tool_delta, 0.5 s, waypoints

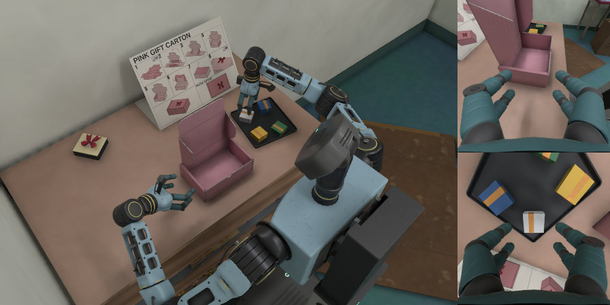R 93 1180 1142, -4 100 2, -32 0 -95, 66, tips 19 -41 131, 19 41 131, -19 42 131, -19 -42 131. L -135 1142 726, 58 47 67, 76 0 -65, 66, tips 18 41 131, 19 -41 131, -19 -40 131, -19 41 131. Base. Camera 2072, 1 79 61, 100 -2 0

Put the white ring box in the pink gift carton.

R505500559500500500486t500508499i500488499m500488499r500512499 L500500500500500500501t500500500i500500500m500500500r500500500 B500500500
